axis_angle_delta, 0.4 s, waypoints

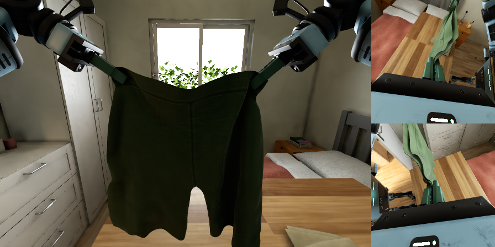R 583 -156 544, 12 71 -70, 99 -15 2, 3. L 586 144 556, 13 -79 -60, -99 -16 0, 3. Base. Head 0 15. Camera 212 0 549, 97 0 -26, 0 -100 0

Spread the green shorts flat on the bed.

right position: -0.1 -0.4 0.7; rotation: -0.97 -0.04 0.24 0.5; gripper: 0.0
left position: -0.3 0.2 -0.4; rotation: 0.21 0.71 -0.68 0.4; gripper: 0.0
base: 0.0 0.0 0.0
